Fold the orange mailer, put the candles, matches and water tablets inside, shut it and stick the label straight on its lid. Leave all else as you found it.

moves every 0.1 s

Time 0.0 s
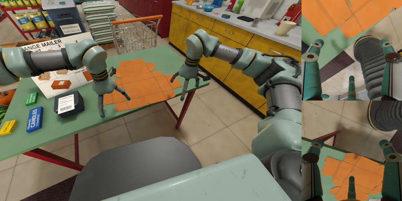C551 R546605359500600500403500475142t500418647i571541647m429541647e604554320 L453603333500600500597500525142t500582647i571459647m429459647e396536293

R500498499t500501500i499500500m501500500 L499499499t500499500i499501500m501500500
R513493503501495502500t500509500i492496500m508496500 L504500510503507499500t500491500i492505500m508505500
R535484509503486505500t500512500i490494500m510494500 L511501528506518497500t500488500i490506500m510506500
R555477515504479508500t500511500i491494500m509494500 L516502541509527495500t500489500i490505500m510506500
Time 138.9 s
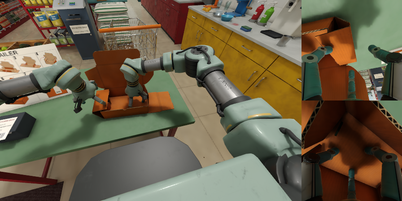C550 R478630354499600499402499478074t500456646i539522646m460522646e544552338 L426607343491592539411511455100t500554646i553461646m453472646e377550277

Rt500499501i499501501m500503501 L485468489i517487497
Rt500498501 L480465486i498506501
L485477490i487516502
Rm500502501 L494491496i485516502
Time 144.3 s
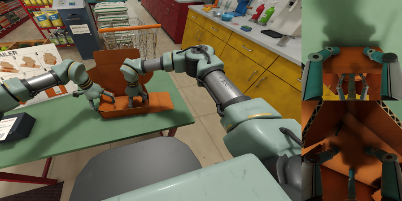C550 R478630354499600500403499478074t500455647i539522646m461523647e544552337 L435624346521598504439510578072t500540647i536479647m457475646e385557285

L500501500499500506500t500495500i496502500
Rt500498500 L500501500499500505500t500495500i496502500
L500501500499500505500t500495500i496502500
L499501499499500504500t500495500i496503500
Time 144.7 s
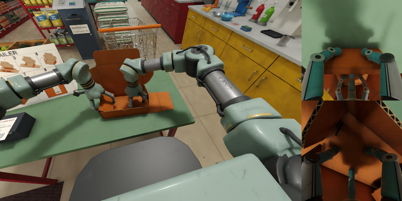C550 R478630354499600500403499478075t500455647i539522646m461523647e544552337 L434624346515599502438507578065t500535647i532482647m456475646e387555287

L499501499499500504500t500495500i496503500
L499501499500500503500t500495500i496502500
L499501500500500503500t500495500i495502500
L499501500t500495500i495502500
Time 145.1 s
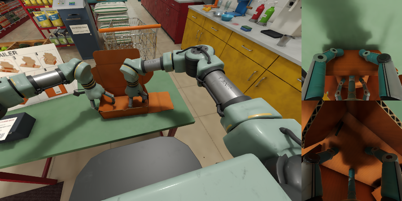C550 R478630354499600500403499478075t500455647i539522646m461523647e544552337 L433625346510599502438505578057t500529647i527484647m456475646e388554288

L499501500t500495500i496503500
Ri494501501m504501500 L499501499t500495500i496503500
L498501499t500495500i496503500
L498501499500500499500t500501500i495502500
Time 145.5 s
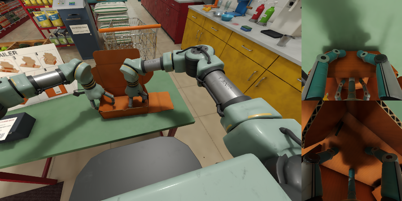C550 R478630354499600500403499478075t500455647i539523646m461523647e544552337 L433625346510600502438505578050t500523647i522488647m456475646e387554288

Li495502500
L499500500500500499500i495502500m501500501
Li496503500
Li495503500m501500500
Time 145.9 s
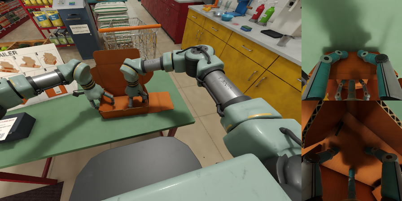C550 R478630354499600500403499478075t500455647i539522646m461523646e544552337 L432626346511599502438505578048t500525647i516490647m455474647e387555287

Li495503500m500499500
Ri494502502 Li495503500
Li494503499
L501500500500500501500i494503499
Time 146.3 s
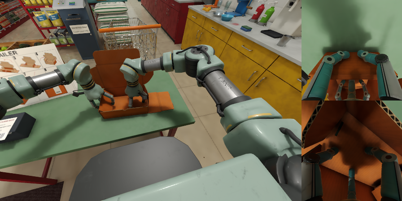C550 R478630354499600500403499478075t500454647i539522647m461523646e544552337 L432626346511599502438505578046t500525647i513493648m454474647e387555287

Ri494502501 L502501500499500505500i493503499
L503502500499500508500i493503499
L503503500498500510500i493503499
Rt500500501 L503504500498500510500t500495498i492503495m506504499
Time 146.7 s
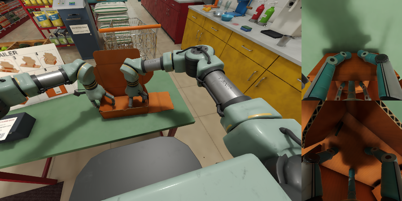C550 R478630354499600499403499478075t500454647i539522647m461523646e544552337 L432626346503600501437502578042t500525647i509497648m454473647e390553290

Ri495502501 L502504501499500510500t500493498i491503495m508505500
L502504501499500508500t500494498i492503495m508505500
L502503501500500506500t500496499i492502497
Lt500497499i492502497m504503499
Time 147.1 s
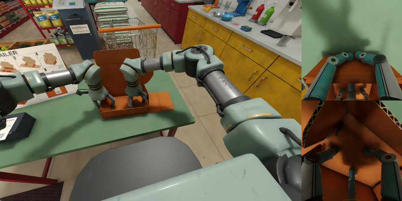C550 R478630354500600499403500478074t500454647i539522647m462523647e544552337 L432628346493600499437496578029t500518645i505500645m462478646e394552293

Rt500500499m503500501 L502501501500500502500t500497500m503502500
Ri495502500 L502500501i492501497m503502499
Lt500498500i492501497m503502500
Lt500498500i491502497m503502500
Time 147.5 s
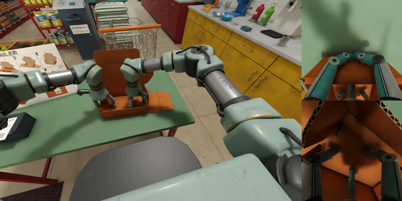C550 R478630354499600500403499477074t500455646i539522647m462523647e544552337 L432628346491600499437495578025t500516645i504501645m464479646e395552294

Lt500498500m503502500
Lt500497500m504502500
Ri495502501 Li491502496m504502499
Rt500501501m502500501 Lt500499500i493500498m501500500
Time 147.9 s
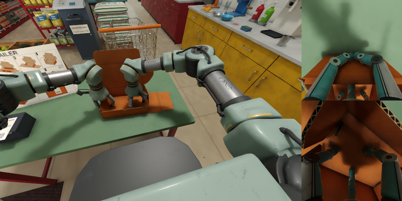C550 R478630354499600500403499477074t500455646i539522646m462523647e544552337 L432628346491600499437495578023t500514645i504501646m465480646e395552294

Lt500499500i493501498m501501500
Lt500498500i492501498
Li492501497
Rm502499500 Lt500497499m502501500
Rt500501500i496502501m501499500
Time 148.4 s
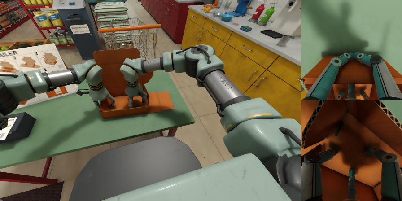C550 R478630354499600500403499477074t500455647i539523647m462523647e544552337 L432628346491600499437495578023t500514646i503502647m465480646e395552294

Lt500497499
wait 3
Lt500497499
Rt500501499
L502499501500501499500
L502497500501501494500m502502500
Rm501499501 L501495500502500490500
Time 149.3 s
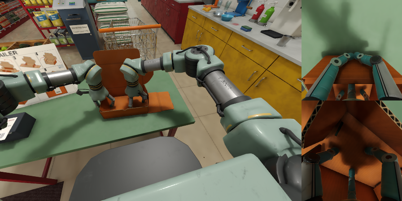C550 R478630354499600500403499477073t500456646i539522646m461523646e544552337 L432628346493600499438496578022t500514646i504501647m465480646e394552293

Rt500499501m500499501 L500493500502500487500m502502499
L500492500502500487500t500497499
L501492501
L502495501501500496500m502501500
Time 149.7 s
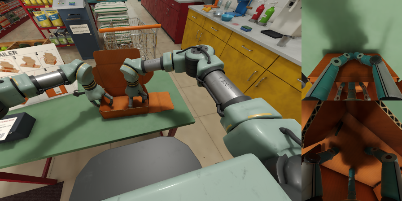C550 R478630354499600500403499477073t500456647i539522646m461522646e544552337 L432626346507600501437504578021t500513646i504501648m466481646e388554288

Rt500499500i497503501
hold
Rm500500501
Lm509505500
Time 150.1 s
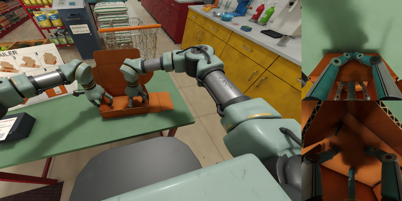C550 R478630354499600500403499477073t500456647i539522646m461522646e544552337 L432626346508600501437504578022t500513646i504501648m466481646e388554288

Ri497504501 Lm507504503
Rt500498500
Lm502501502
Rm499500501 Li491502496
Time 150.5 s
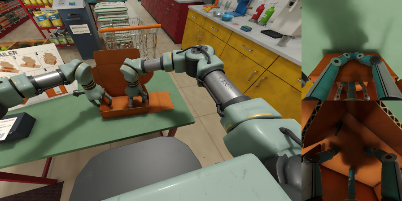C550 R478630354499600500403499477074t500455646i539522646m461522646e544552337 L432626346508600501437504578018t500513646i504501648m471483649e388554288

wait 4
Rt500499501
hold
Ri498505501
hold
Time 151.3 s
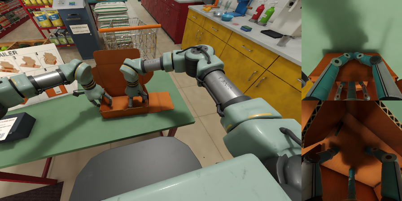C550 R478630354499600500403500477074t500455647i539522646m461522647e544552337 L432626346508600502437504578018t500513647i504501648m470483650e388554288

Rt500499500m499501501
Lm507504497
Lm512507499
Rm498500501
